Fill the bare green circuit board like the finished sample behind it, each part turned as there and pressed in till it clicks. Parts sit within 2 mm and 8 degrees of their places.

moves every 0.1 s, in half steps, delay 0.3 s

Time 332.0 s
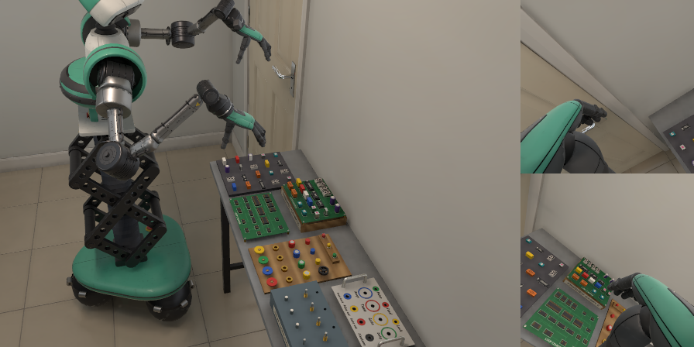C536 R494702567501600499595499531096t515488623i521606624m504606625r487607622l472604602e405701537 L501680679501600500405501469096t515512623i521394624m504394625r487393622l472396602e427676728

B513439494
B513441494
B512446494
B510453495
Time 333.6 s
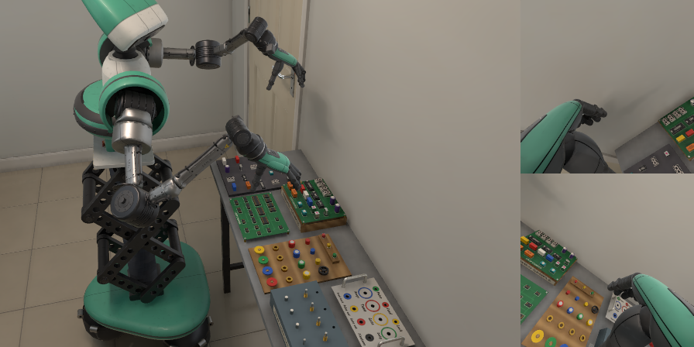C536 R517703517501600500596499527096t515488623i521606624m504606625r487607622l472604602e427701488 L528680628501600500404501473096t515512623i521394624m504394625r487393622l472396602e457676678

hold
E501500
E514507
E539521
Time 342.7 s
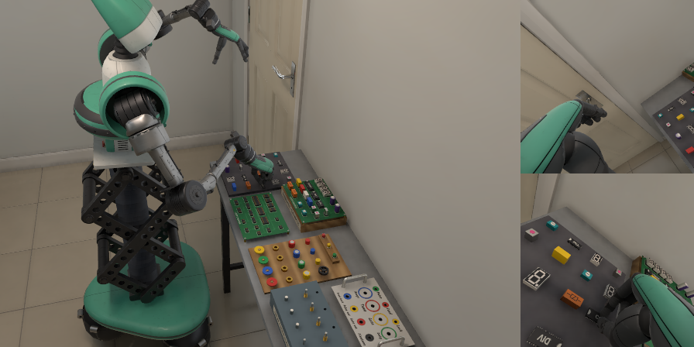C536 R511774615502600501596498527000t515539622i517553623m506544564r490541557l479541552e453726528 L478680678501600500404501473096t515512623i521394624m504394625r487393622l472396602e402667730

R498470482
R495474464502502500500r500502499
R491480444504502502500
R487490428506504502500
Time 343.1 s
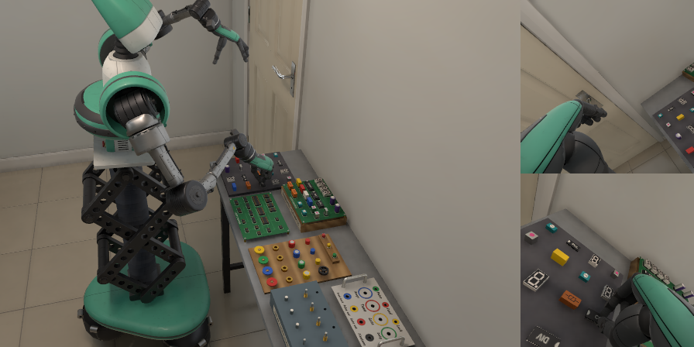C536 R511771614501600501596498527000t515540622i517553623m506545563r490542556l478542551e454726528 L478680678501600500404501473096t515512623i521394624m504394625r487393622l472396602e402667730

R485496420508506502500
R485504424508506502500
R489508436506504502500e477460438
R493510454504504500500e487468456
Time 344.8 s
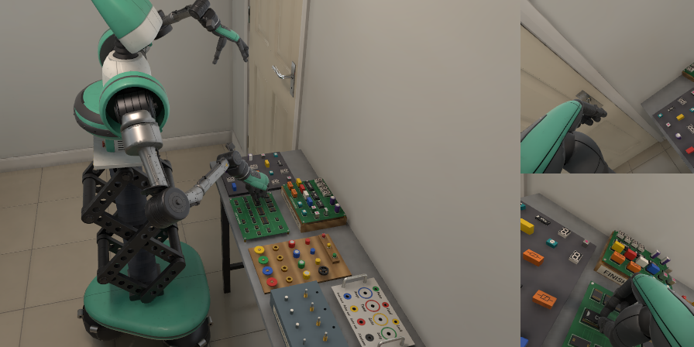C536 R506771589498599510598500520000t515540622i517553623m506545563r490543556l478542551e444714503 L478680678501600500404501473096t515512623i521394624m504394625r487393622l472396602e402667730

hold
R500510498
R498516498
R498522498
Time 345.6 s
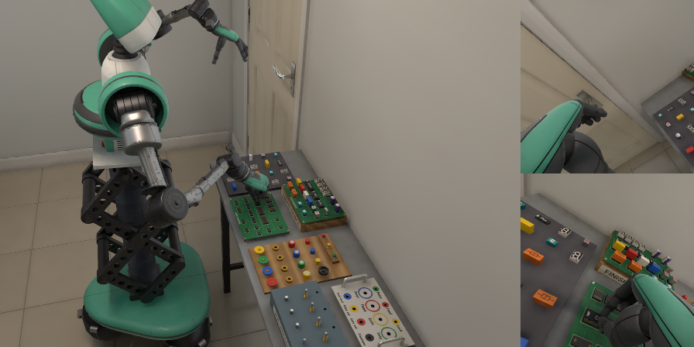C536 R506772589499599511598499520000t515539622i517553623m506545563r490543556l478542551e444715503 L477680678501600500404501473096t515512623i521394624m504394625r487393622l472396602e402667730

hold
R498516498t502512495
R500500500t502507498i501494498m500500502r500499502l501499502
R500496500t501497501i500504501m500499503r500498505l501499503
R500494500t500490502i498512502m500499509r500496507l501498507
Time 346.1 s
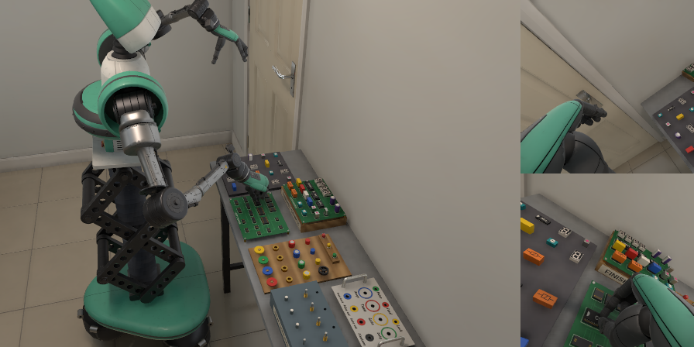C536 R506772589499599511598499520000t515539622i517553623m506545563r490543556l478542551e444715503 L477680678501600500404501473096t515512623i521394624m504394625r487393622l472396602e402667730

Rt500489502i498514502m500499506r500498507l500499504
R498494502i498509502r500499505
R498490506t500496501m500500502r500501503l500500502
R496484514m500500502r500500502
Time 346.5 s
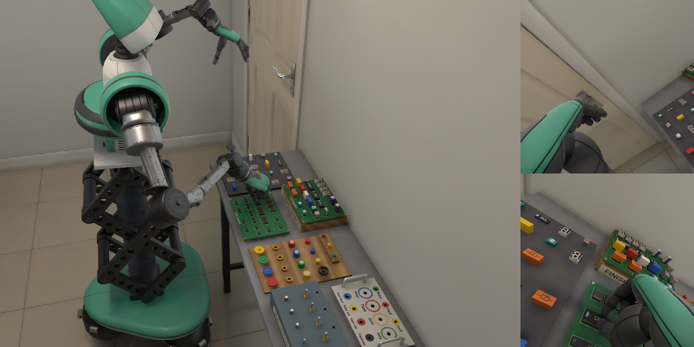C536 R506772589498599511598500520002t515534623i516559624m506544569r490540561l478540556e444715503 L478680678501600500404501473096t515512623i521394624m504394625r487393622l472396602e402668730

R492482530498498500500m500500502
R485484544496498498500t500501500i500499500m500500502
R479486562496498498500l501499501
R473488574494496498500m500500502
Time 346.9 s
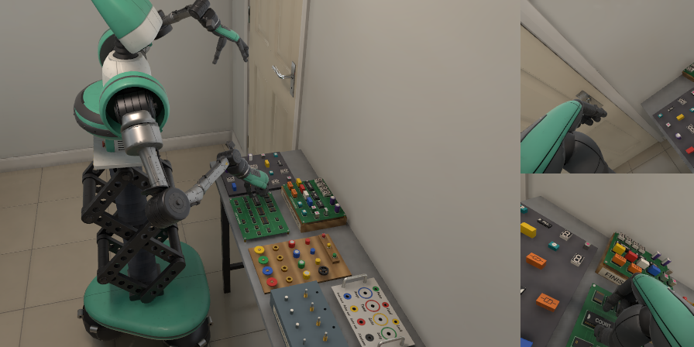C536 R505769591498599511598500520012t515528625i515566626m506544572r490540566l478540558e444715503 L478680678501600500404501473096t515512623i521394624m504394625r487393622l472396602e402667730

R471492584494494498500t500501500e517540572
R469498588494496498500e517536578
R471504584494496496500
R473508576494496496500
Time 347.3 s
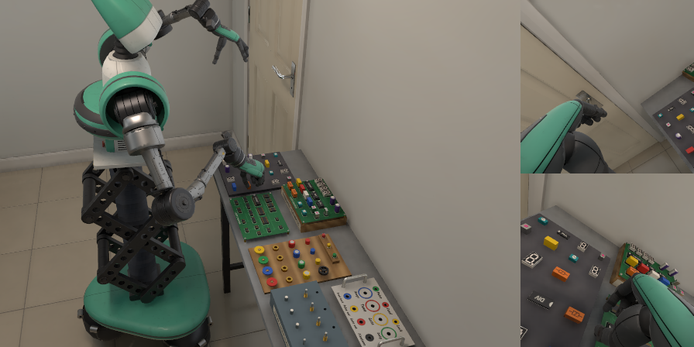C536 R501767604499600507597500522011t515529624i515565626m507544574r490540566l479539559e446721513 L478680678501600500404501473096t515512623i521394624m504394625r487393622l472396602e402667730

R479514562494496498500
R483518546
R490518526498498498500
R496514512
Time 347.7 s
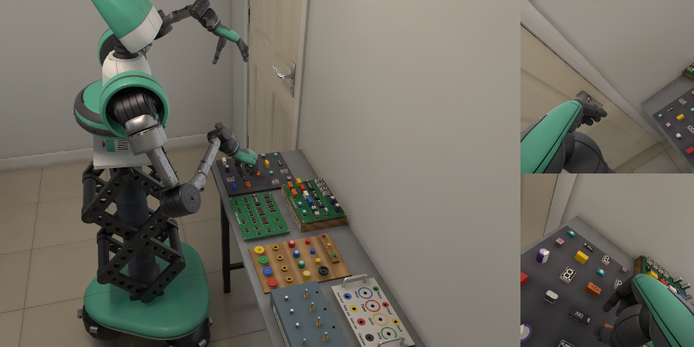C536 R496768620501600503597498525010t515529624i515565626m507544574r490540566l479539559e449728528 L478680678501600500404501473096t515512623i521394624m504394625r487393622l472396602e402667730

R498508504
hold
hold
hold
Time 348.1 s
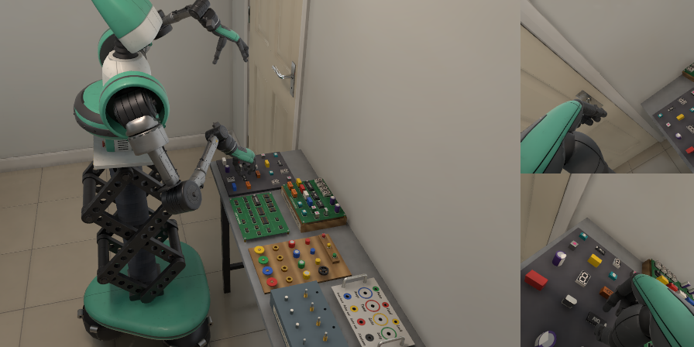C536 R494771625502600501597498526010t515529624i515565626m507544574r490540566l479539559e449730534 L478680678501600500404501473096t515512623i521394624m504394625r487393622l472396602e402667730

R502508500498500502500
R502516500
R500516500
R500512500
R500506498
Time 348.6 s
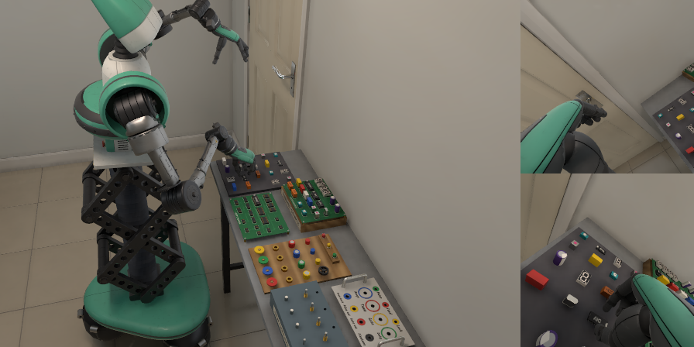C536 R494772625501600501597498526010t515529624i515565626m507544574r490540566l479539559e448731535 L478680678501600500404501473096t515512623i521394624m504394625r487393622l472396602e402667730

hold
Rt500503500i501497500
Rt500505499i501494499m500500499
Rt501513496i502486496m500500497r500501498l500500498
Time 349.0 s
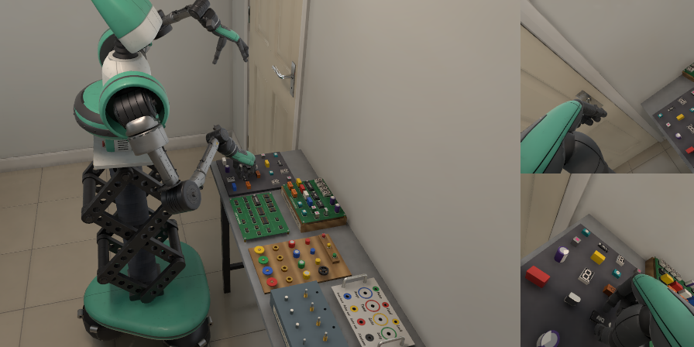C536 R494774625501600501597499526009t515529624i515564626m507544574r490540566l479539559e448731535 L478680678501600500404501473096t515512623i521394624m504394625r487393622l472396602e402667730

Rt502520493i503479492r500500497
R500502500t501514495i502486495m500500497l501500497
Rt501506498i501495498m500500497r500500497
Rt501505499i501496499m500500497r500500497l501501498
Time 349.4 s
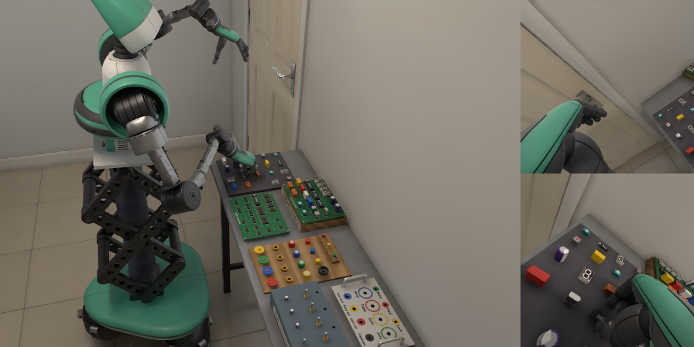C536 R494774625501600501597499526000t515535623i516557624m507544573r490540565l479539558e448731535 L478680678501600500404501473096t515512623i521394624m504394625r487393622l472396602e402667730

Rt501506498i501495498m500500497r500500497l500500498
Rt501507498i501494498m500500497r500500497l500500498
Rt500508497i501493497m500500497l500501498
Rt500509497i501492497m500500497r500501498
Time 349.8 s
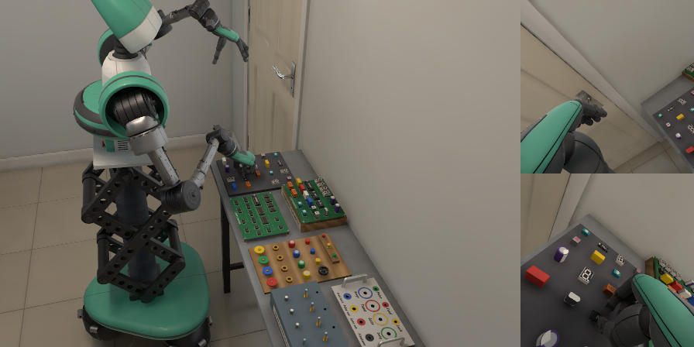C536 R494774625501600501597499526000t516539622i517553623m507544569r490540562l479540555e448731535 L478680678501600500404501473096t515512623i521394624m504394625r487393622l472396602e402667730

Rt501510496i502491496l500501499
Rt501512496i502490496m500501498r500501498l500501499
Rt501513495i502489495l500501499
hold
R500498500i502488495m500500499r499501499l500500499
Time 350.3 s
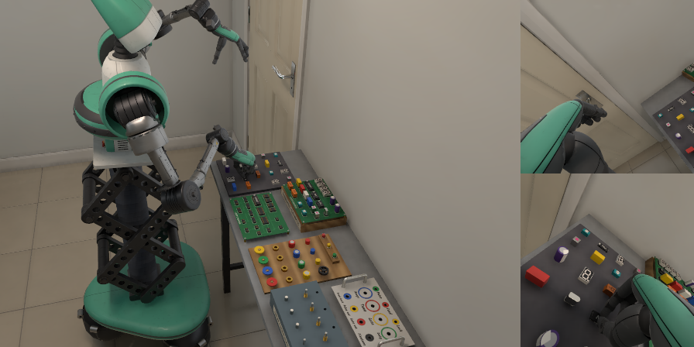C536 R494774625501600501597499526000t516539622i517553623m507544565r490541558l479541553e448731535 L478680678501600500404501473096t515512623i521394624m504394625r487393622l472396602e402667730

R500486500
R500478498500498500500
R500476496500494500500m500500499r500501499
R502480488500486500500
R506480480502474500500e519478458
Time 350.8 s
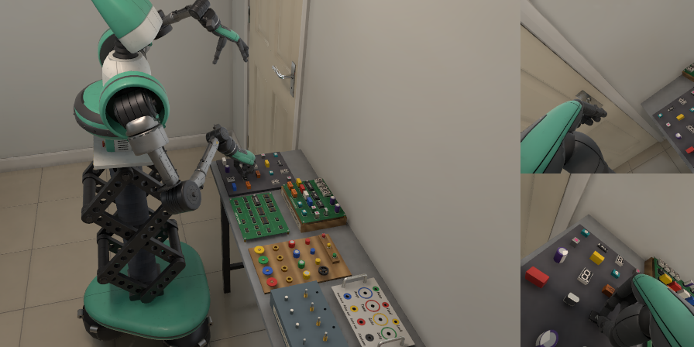C536 R494772625501600500597499526000t516540622i518553623m507545564r490542557l478541551e448731535 L478680678501600500404501473096t515512623i521394624m504394625r487393622l472396602e402667730

R510482472502456500500e525462434
R513484464502438500500e529446418
R515486458502428502500
R515490456502422502500
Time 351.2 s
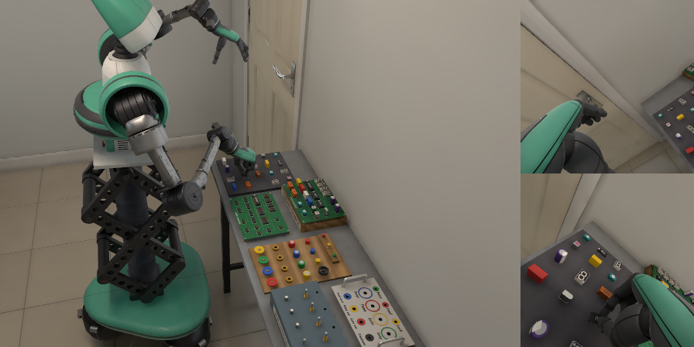C536 R495768622501600501592499539000t515540622i518553623m507545563r490542556l478541551e450728530 L478680678501600500404501473096t515512623i521394624m504394625r487393622l472396602e402667730

R515492456502422502500
R515494456502422504500
R515494456502422504500
R517496456502422504500
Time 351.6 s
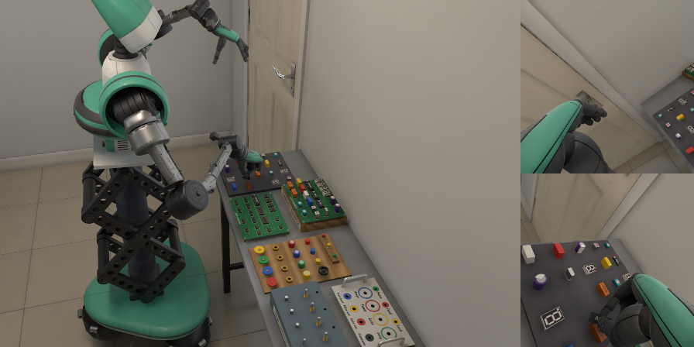C536 R497766614500600501562499579000t515540622i518553623m507545563r490542556l478541551e456716515 L478680678501600500404501473096t515512623i521394624m504394625r487393622l472396602e402667730

R517498456502422502500
R515498456500422502500
R513498458500422504500
R513498458500422504500
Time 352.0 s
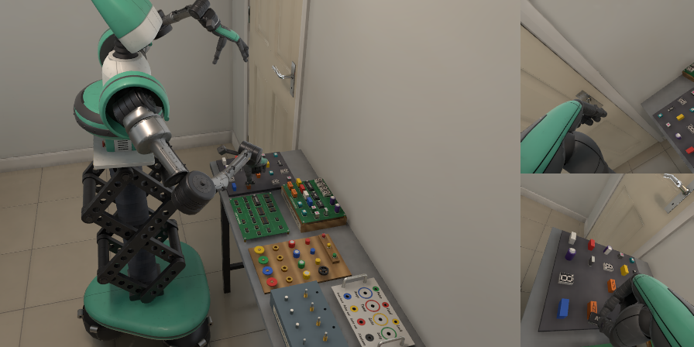C536 R500765605498600500513500599000t515540622i518553623m507545563r490542556l478541551e462704507 L478680678501600500404501473096t515512623i521394624m504394625r487393622l472396602e402667730

R515500458500420504500
R515502458498420502500
R513502458496422502500
R513504456496422502500
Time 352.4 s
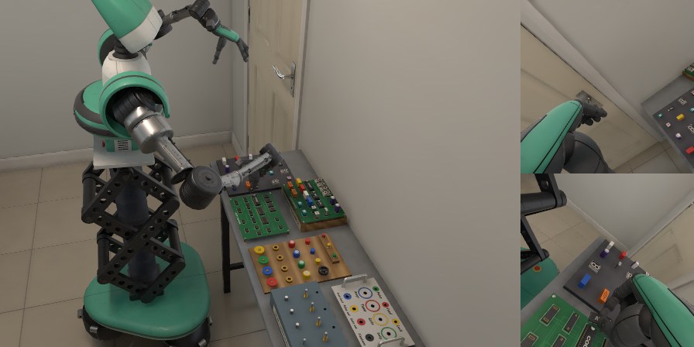C536 R503765596497600499460500592000t515540622i518553623m507545563r490542556l478541551e467702511 L478680678501600500404501473096t515512623i521394624m504394625r487393622l472396602e402667730

R513506456496422502500
R513508458496420500500
R513508460494420500500
R511510462494422500500e525486536
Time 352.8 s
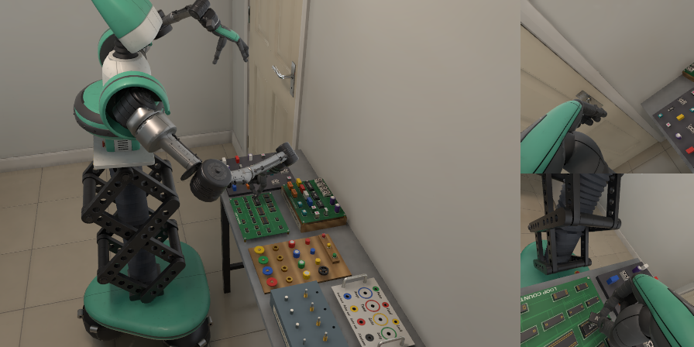C536 R506766587497600496418500558000t515540622i518553623m507545563r490542556l478541551e473702519 L478680678501600500404501473096t515512623i521394624m504394625r487393622l472396602e402667730

R509510466494428500500
R506512474494440498500
R504510484496456498500
R502510490498474500500
